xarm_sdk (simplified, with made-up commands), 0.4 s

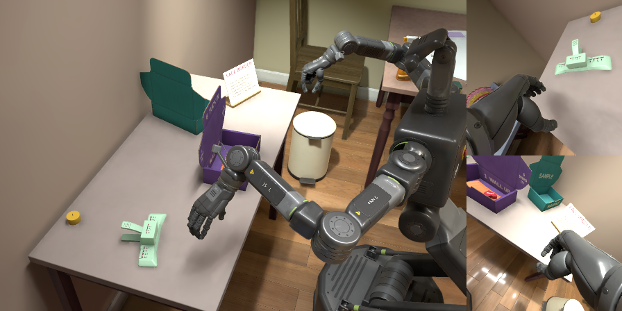R 522 -204 944, -6 16 -99, 93 37 0, 6, tips 15 31 124, 16 62 125, 6 43 74, -10 40 66, -22 39 60. L 464 572 924, 0 0 -100, -38 -92 0, 71, tips 15 -3 124, 21 -90 125, 4 -90 125, -12 -90 121, -27 -92 108. Base. Camera -34 1243 1861, 41 -65 -64, -84 -54 2
right.set_servo_cartesian([522.0, -204.2, 944.2, 179.8, -9.7, 111.7])
right.set_gripper_position(57)
right.move_thumb(15.5, 31.4, 124.2)
right.move_index(15.6, 62.4, 125.2)
right.move_middle(6.1, 43.3, 74.2)
right.move_ring(-9.6, 39.8, 66.4)
right.move_little(-21.5, 38.9, 59.9)
left.set_servo_cartesian([464.1, 572.1, 923.8, 179.8, 0.0, -22.5])
left.set_gripper_position(631)
left.move_thumb(15.2, -3.4, 124.3)
left.move_index(21.0, -89.6, 125.3)
left.move_middle(4.1, -89.7, 125.1)
left.move_ring(-12.4, -90.3, 121.4)
left.move_little(-27.2, -91.7, 108.3)
base.move(0.0, 0.0, 0.0)

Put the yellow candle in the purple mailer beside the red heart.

right.set_servo_cartesian([522.0, -204.0, 944.2, 179.8, -9.8, 111.7])
right.set_gripper_position(59)
right.move_thumb(15.5, 31.2, 124.2)
right.move_index(15.4, 62.4, 125.2)
right.move_middle(5.7, 43.7, 74.0)
right.move_ring(-9.6, 39.8, 66.6)
right.move_little(-21.4, 39.0, 59.9)
left.set_servo_cartesian([436.8, 640.3, 925.8, 180.1, 0.5, -7.6])
left.set_gripper_position(629)
left.move_thumb(15.0, -3.3, 124.3)
left.move_middle(4.1, -89.6, 125.2)
left.move_ring(-12.4, -90.6, 122.1)
left.move_little(-27.1, -92.2, 108.1)
